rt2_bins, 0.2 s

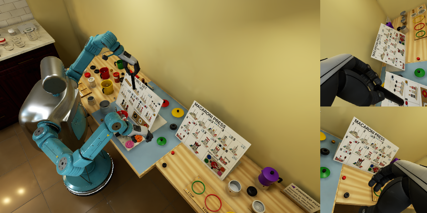R 599 -287 324, 0 0 -100, 99 17 0, 44, tips 15 17 124, 24 76 125, 6 76 125. L 536 72 465, 1 0 -100, -99 17 0, 10, tips 15 -34 125, 24 -61 125, 7 -59 125. Base. Camera 695 -840 1199, 0 67 -75, 100 -1 0

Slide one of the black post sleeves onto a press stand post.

0 128 128 128 128 128 128 138 128 128 128 128 128 128 128 128 128 93 112 124 128 127 152 255 128 128 128 128 128 128 128 128 128 128 128 128
